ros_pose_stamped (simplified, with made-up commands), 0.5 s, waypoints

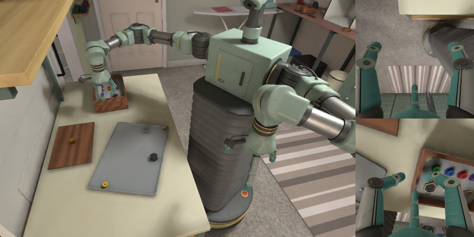R 438 -516 119, 0 0 -100, -70 -72 0, 47, tips 0 -32 146, 27 16 146, -28 16 146. L 363 268 241, 0 0 -100, 0 -100 0, 142, tips 0 82 147, 71 -41 147, -71 -41 147. Base. Camera 802 388 764, -53 -53 -66, -72 69 3
right_pose: {position: {x: 0.4382, y: -0.5157, z: 0.1191}, orientation: {x: -0.927, y: 0.375, z: -0.001, w: 0.001}}
right_gripper: {position: 0.0472}
right_thumb: {thumb_x: 0.0000, thumb_y: -0.0317, thumb_z: 0.1464}
right_index: {index_x: 0.0272, index_y: 0.0156, index_z: 0.1463}
right_middle: {middle_x: -0.0275, middle_y: 0.0159, middle_z: 0.1465}
left_pose: {position: {x: 0.3632, y: 0.2684, z: 0.2406}, orientation: {x: -1.000, y: 0.000, z: 0.001, w: 0.000}}
left_gripper: {position: 0.1421}
left_thumb: {thumb_x: 0.0000, thumb_y: 0.0820, thumb_z: 0.1466}
left_index: {index_x: 0.0711, index_y: -0.0410, index_z: 0.1465}
left_middle: {middle_x: -0.0711, middle_y: -0.0410, middle_z: 0.1465}
base: {forward: 0.0000, left: 0.0000, turn_left: 0.000}

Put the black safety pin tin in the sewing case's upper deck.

right_pose: {position: {x: 0.4485, y: -0.2991, z: 0.1062}, orientation: {x: -0.978, y: 0.210, z: 0.001, w: 0.003}}
right_gripper: {position: 0.0477}
right_thumb: {thumb_x: 0.0000, thumb_y: -0.0318, thumb_z: 0.1463}
right_index: {index_x: 0.0274, index_y: 0.0157, index_z: 0.1462}
right_middle: {middle_x: -0.0279, middle_y: 0.0162, middle_z: 0.1459}
left_pose: {position: {x: 0.3633, y: 0.2688, z: 0.2405}, orientation: {x: -1.000, y: 0.000, z: 0.000, w: 0.000}}
base: {forward: -0.0001, left: 0.0000, turn_left: 0.000}
